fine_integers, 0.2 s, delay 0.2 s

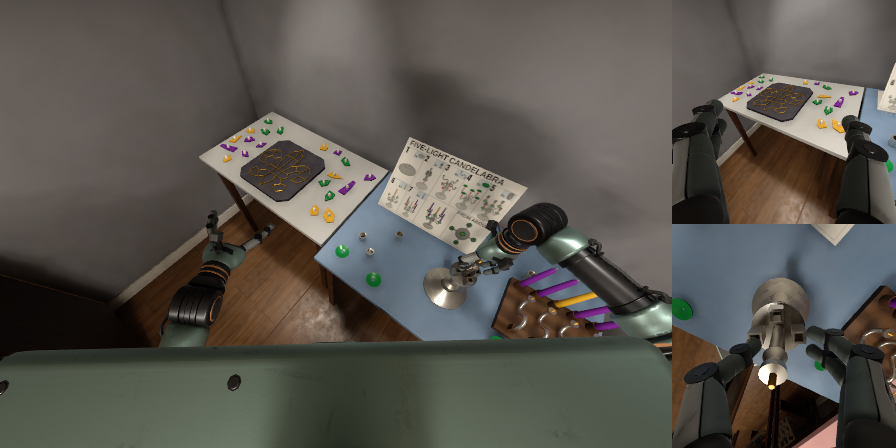R 353 -408 955, 0 0 -100, -7 -100 0, 50, tips 0 -34 145, 12 33 146, -12 33 147. L 451 243 1062, 97 -8 -25, -12 -98 -17, 126, tips 0 75 145, 12 -74 147, -12 -74 147. Base. Camera 121 -3 1567, 54 -1 -84, -2 -100 0
35333,-40761,95536,31376,-1128,53,4961,0,-3406,14540,1152,3272,14649,-1151,3257,14671,45139,24287,106168,-24199,3130,-18889,12610,0,7510,14546,1152,-7406,14654,-1152,-7406,14654,0,0,0

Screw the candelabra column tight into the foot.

36005,-40487,95522,29129,11799,16,5013,0,-3429,14515,1152,3283,14643,-1152,3291,14676,45144,24301,106164,-24195,3133,-18890,12610,0,7516,14543,1152,-7410,14652,-1152,-7410,14652,-4,-3,2
